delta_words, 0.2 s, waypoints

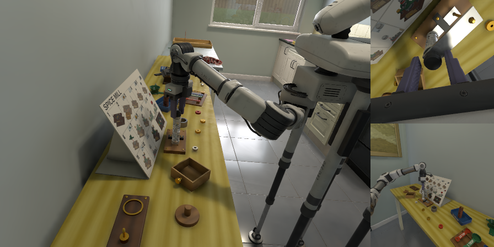R 1 382 789, 0 100 0, 57 0 82, 40. Camera 1402, 4 48 88, 100 -8 0

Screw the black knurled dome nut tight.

R up 1 away 1 ccw 32
